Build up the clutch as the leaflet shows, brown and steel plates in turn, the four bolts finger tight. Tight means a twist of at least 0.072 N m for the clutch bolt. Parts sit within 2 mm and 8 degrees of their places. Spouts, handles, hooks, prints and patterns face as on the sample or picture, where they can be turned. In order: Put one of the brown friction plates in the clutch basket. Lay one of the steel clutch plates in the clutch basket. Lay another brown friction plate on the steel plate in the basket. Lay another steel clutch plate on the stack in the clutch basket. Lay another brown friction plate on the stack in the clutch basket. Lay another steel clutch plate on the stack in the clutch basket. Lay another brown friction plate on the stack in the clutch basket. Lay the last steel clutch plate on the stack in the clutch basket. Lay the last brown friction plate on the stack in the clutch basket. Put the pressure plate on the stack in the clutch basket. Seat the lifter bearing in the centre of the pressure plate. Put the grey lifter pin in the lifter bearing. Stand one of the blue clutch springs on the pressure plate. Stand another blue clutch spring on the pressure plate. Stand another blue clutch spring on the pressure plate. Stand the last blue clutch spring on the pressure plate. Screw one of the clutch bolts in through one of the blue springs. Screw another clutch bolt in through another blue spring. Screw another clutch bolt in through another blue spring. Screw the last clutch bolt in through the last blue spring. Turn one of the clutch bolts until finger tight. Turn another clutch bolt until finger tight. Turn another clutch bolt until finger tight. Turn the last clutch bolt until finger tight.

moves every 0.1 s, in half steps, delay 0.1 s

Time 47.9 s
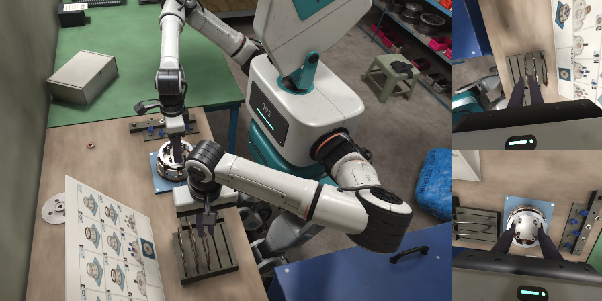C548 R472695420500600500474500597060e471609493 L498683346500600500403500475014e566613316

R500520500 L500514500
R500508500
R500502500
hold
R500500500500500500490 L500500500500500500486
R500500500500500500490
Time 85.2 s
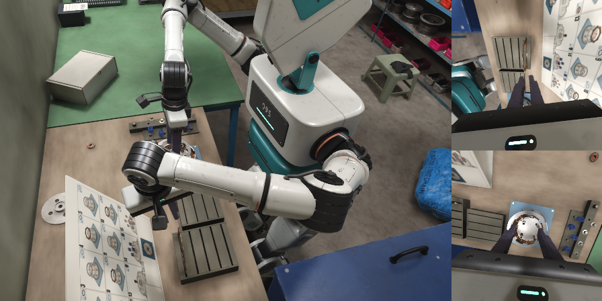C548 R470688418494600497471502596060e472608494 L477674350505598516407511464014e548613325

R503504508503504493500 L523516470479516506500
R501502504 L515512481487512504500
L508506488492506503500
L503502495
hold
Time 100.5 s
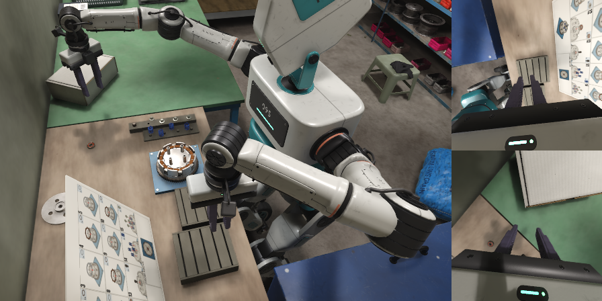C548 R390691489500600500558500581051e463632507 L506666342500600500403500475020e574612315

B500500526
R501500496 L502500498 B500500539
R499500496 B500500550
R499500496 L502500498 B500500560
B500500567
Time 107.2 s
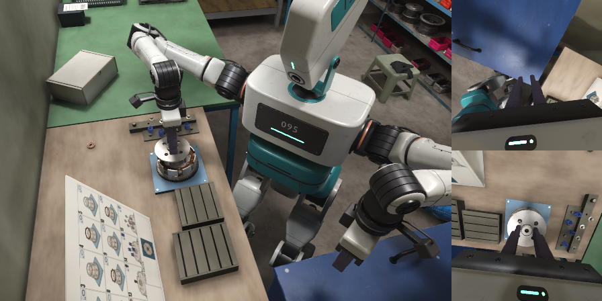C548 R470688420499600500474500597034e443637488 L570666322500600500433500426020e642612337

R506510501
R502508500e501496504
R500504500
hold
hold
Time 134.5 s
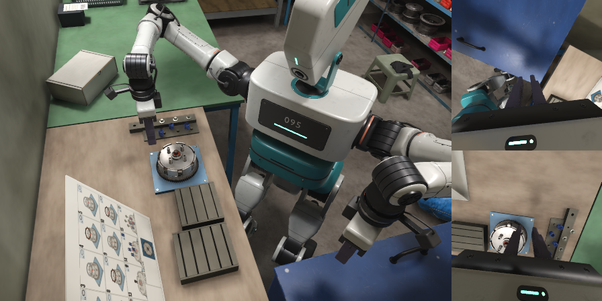C548 R453689431500600500474500597028e454629504 L574666329501600501433501426020e645612342

B443500500
B441500500
B444500499
B449500499
B458500499
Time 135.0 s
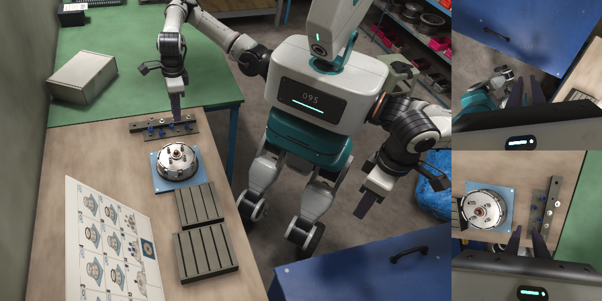C548 R470688459500600500474500597028e470629531 L591666356500600500433500426020e662612368

B470500500
B483500500
hold
hold
hold
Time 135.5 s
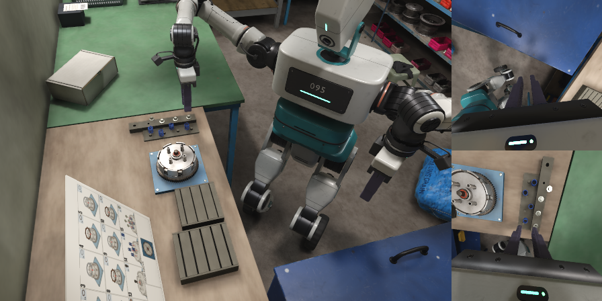C548 R476689468500600500474500597028e478629543 L597666365500600500433500426020e670612381

hold
hold
hold
hold
R500512498
R499526496
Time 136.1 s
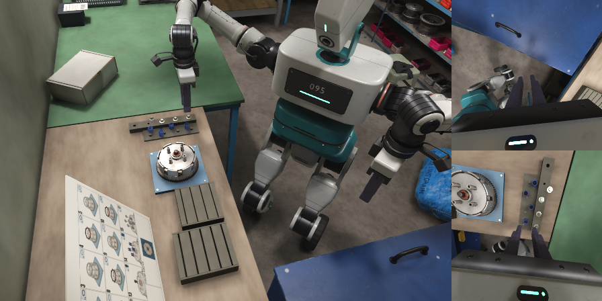C548 R476689468500600500474500597028e478629543 L597666365500600500433500426020e669612380

R499546494
R499558494
R500550498
R500530500
R500514500
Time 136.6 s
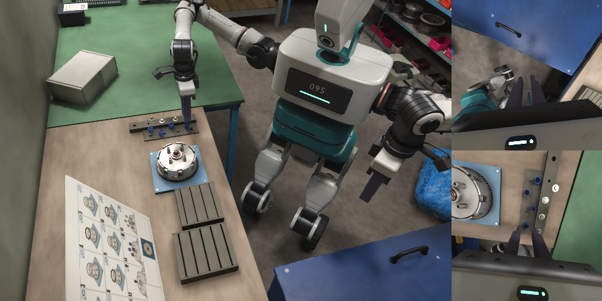C548 R476700467500600500474500597028e476634542 L597666365500600500433500426020e669612380

hold
hold
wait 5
R498500498
hold
R500500500
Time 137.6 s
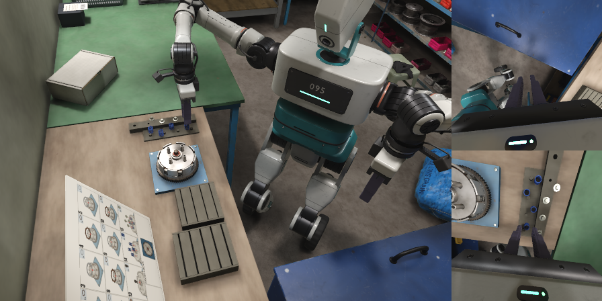C548 R476702467500600500474500597028e476635542 L597666365500600500433500426020e669612380

hold
hold
R500506500
R500512500
R500522500
R498530498
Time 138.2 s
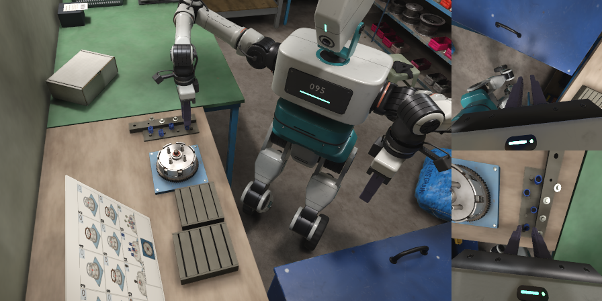C548 R476704467500600500474500597028e475636542 L597666365500600500433500426020e669612380

R498526498500498500500
R498516498
hold
R500502500
hold
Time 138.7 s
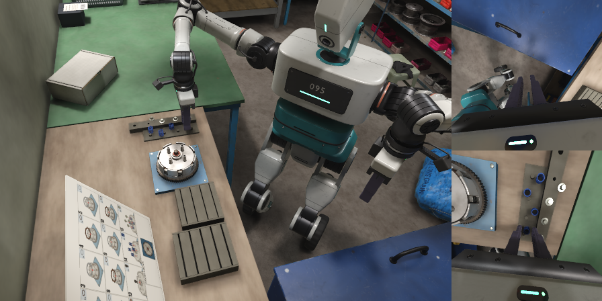C548 R475709467500600500473500596028e475638542 L597666365500600500433500426020e669612380

hold
R500500500500500500472
hold
hold
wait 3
R500488500
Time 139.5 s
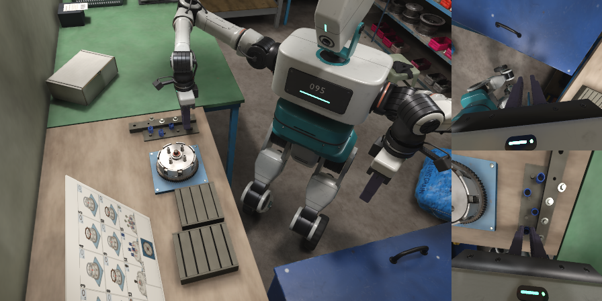C548 R475709467500600500473500596017e475638542 L597666365500600500433500426020e669612380

R500474500
R500446500
R499420496
R497410480
R493420459
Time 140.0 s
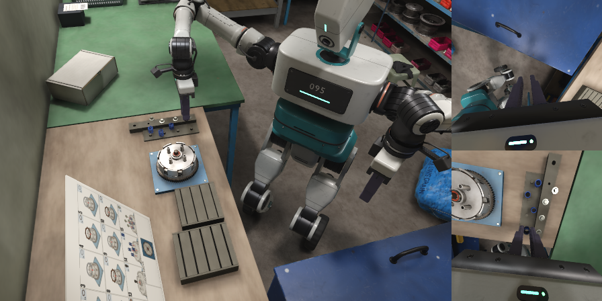C548 R475695466500600500473500596017e476632542 L597666365500600500433500426020e669612380

R490446431
R488474407
R486492397
R484498395
R484500395
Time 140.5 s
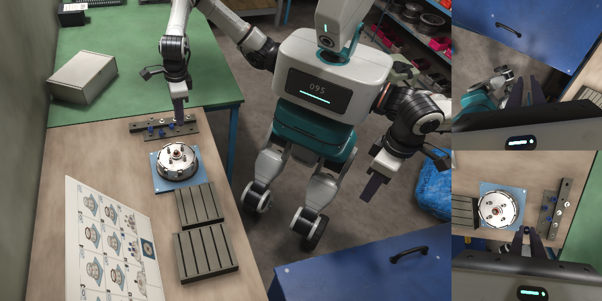C548 R472684443500600501473499596017e479610520 L597666365500600500433500426020e669612380

R484502395e493502400
R485502399e484528407
R484504409e484538418
R487506437e490528443
R492510467
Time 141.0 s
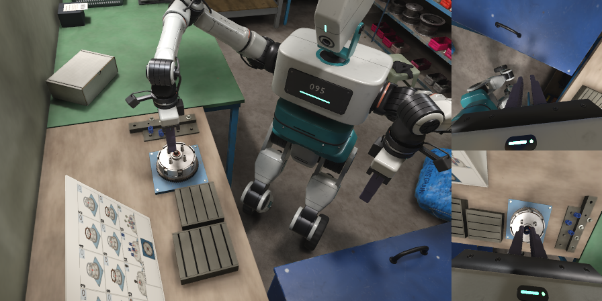C548 R469685416501600501473500596017e477611492 L597666365500600500433500426020e669612380

R496510487
R495508497
hold
hold
hold
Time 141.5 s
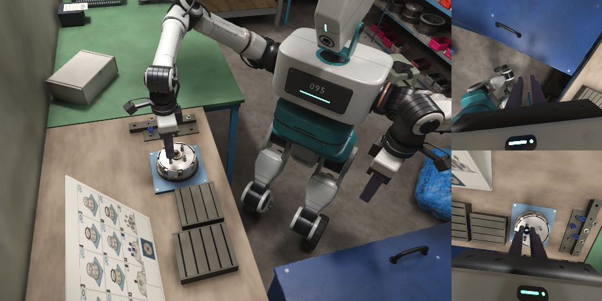C548 R468687413500600500473500596017e477613488 L597666365500600500433500426020e669612380

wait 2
R498502500
R498506500
R498516500
R500522500
R500526500
R500524500
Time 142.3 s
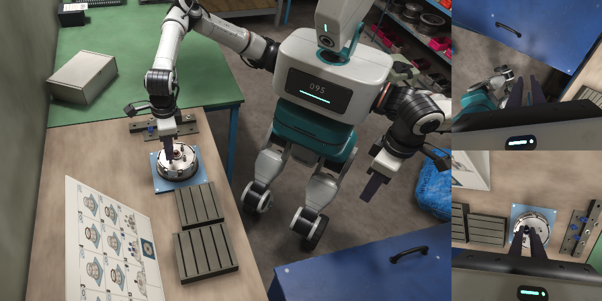C548 R468690413500600500473500596017e476614488 L597666365500600500433500426020e669612380

R500516500
R500510500500500500510
R500504500500500500508
hold
hold
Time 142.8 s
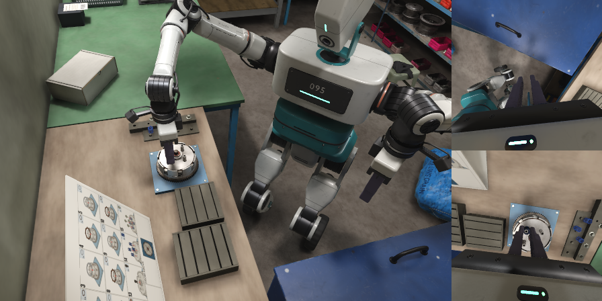C548 R468694413500600500473500596025e476615487 L597666365500600500433500426020e669612380

hold
hold
hold
hold
R500492500
R500484502
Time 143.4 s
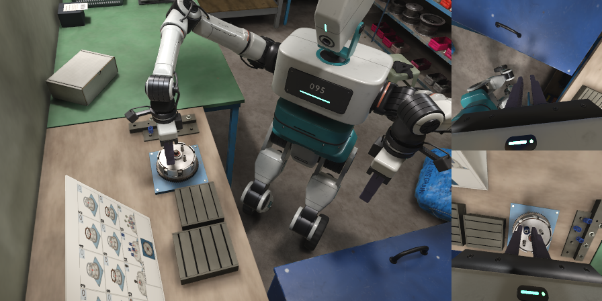C548 R467694413500600500473500596025e476615487 L597666365500600500433500426020e669612380

R498476514
R496474533500498500503
R493482564
R489494589500496500500
R487500602
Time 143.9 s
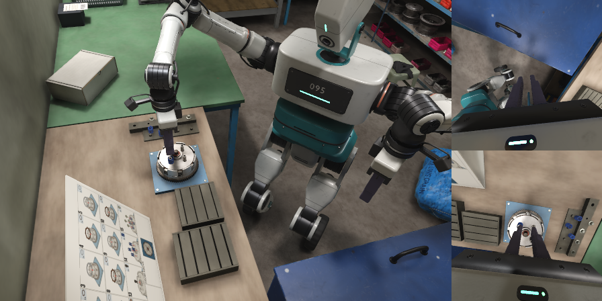C548 R467689421500600500472500596025e475614496 L597666365500600500433500426020e669612380

R488500606502496500500e487534602
R487500604502494500500e489548599
R487502604502494500500
R487516604502496500500
R488530597504496499500
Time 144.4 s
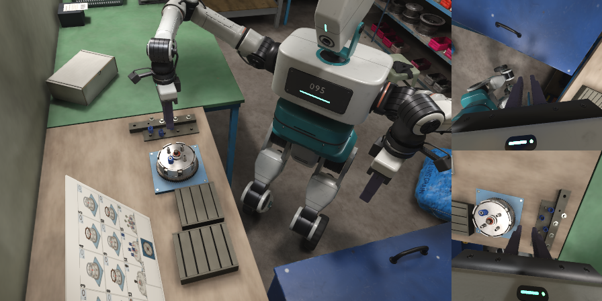C548 R463689450500600499468501595028e472625525 L597666365500600500433500426020e669612380

R492548572
R495560543502498500500
R496548521
R497528509
R500512502
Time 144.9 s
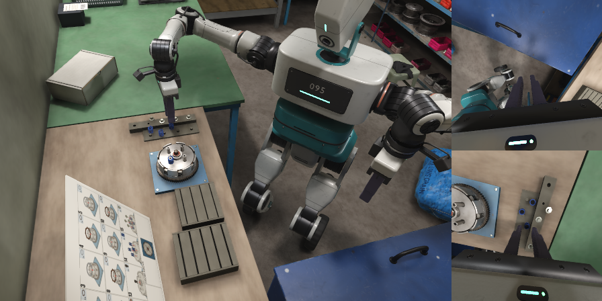C548 R461701466500600499465501594028e472647540 L597666365500600500433500426020e669612380

hold
hold
hold
hold
R500500500500492500500
R500500500500484500500
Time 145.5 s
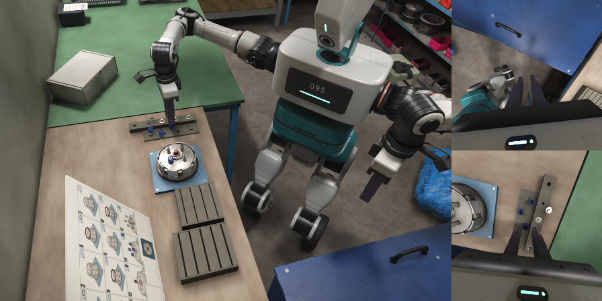C548 R461702466500600500465500594028e472647540 L597666365500600500433500426020e669612380

R500500500500474500500
R500500498500466500500
R500506498500466500500
R500514500500470500500
R500524500500480500500
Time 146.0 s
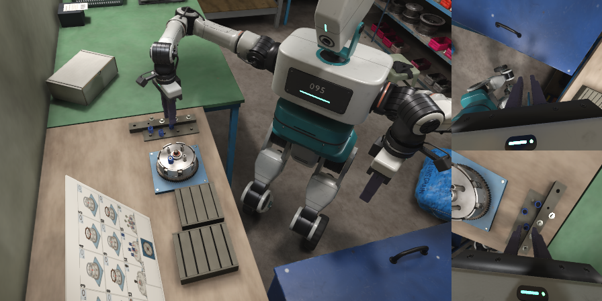C548 R461703466500600500443500582028e472646540 L597666365500600500433500426020e669612380

R500530500
R500524500
R502514500
R502506500500500500500
hold
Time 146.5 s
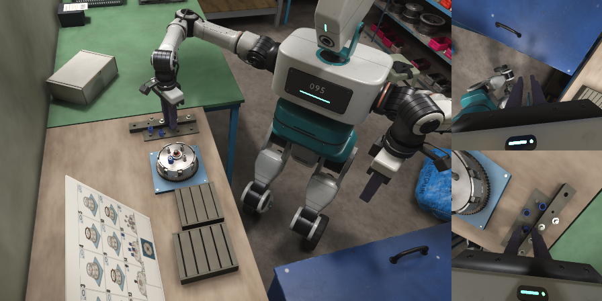C548 R461709466500600500436500577028e472649540 L597666365500600500433500426020e669612380

hold
R498500500500500500472
hold
R500500500
hold
hold
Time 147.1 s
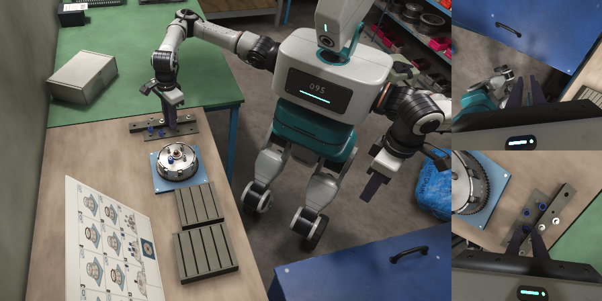C548 R461709466500600500436500576017e472649540 L597666365500600500433500426020e669612380

hold
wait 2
R500490500
R500474500
R500444500
R501420496
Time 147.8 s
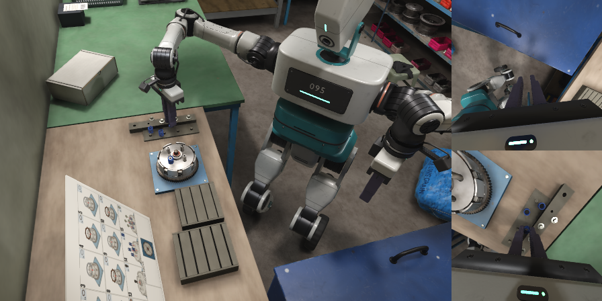C548 R461705466500600500436500577017e472648540 L597666365500600500433500426020e669612380

R507412481500504500500e500436476
R513418459500510500500e501418461
R523446433500518500500e504404440
R529474412500522500500e505408422
R534492401500524500500e505426412
